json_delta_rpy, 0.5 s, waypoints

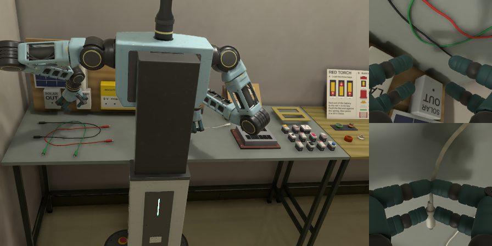R 248 -187 58, 1 3 -100, 89 46 2, 0, tips 19 -5 108, 19 6 108, -19 10 107, -19 -10 107. L 382 368 112, 36 16 -92, -65 75 -12, 36, tips 19 26 111, 19 -26 111, -19 -26 111, -19 26 111. Base. Camera -1074 146 874, 85 -19 -49, -16 -98 10

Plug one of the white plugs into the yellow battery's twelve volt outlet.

{"right": {"position": {"x": 13.6, "y": 138.9, "z": 21.9}, "rotation": {"roll": 3.6, "pitch": -14.1, "yaw": 20.7}, "thumb": {"thumb_x": 0.0, "thumb_y": 10.1, "thumb_z": -8.6}, "index": {"index_x": 0.0, "index_y": -15.3, "index_z": -14.1}, "middle": {"middle_x": 0.0, "middle_y": -14.5, "middle_z": -11.6}, "ring": {"ring_x": 0.0, "ring_y": 14.6, "ring_z": -11.6}}, "left": {"position": {"x": 20.9, "y": 92.4, "z": -45.2}, "rotation": {"roll": -10.8, "pitch": 4.2, "yaw": 39.2}, "thumb": {"thumb_x": 0.0, "thumb_y": 0.3, "thumb_z": 0.2}, "index": {"index_x": 0.0, "index_y": -0.5, "index_z": 0.2}, "middle": {"middle_x": 0.0, "middle_y": -0.5, "middle_z": 0.2}, "ring": {"ring_x": 0.0, "ring_y": 0.5, "ring_z": 0.2}}, "base": {"forward": -0.1, "left": 0.0, "turn_left": 0.0}}
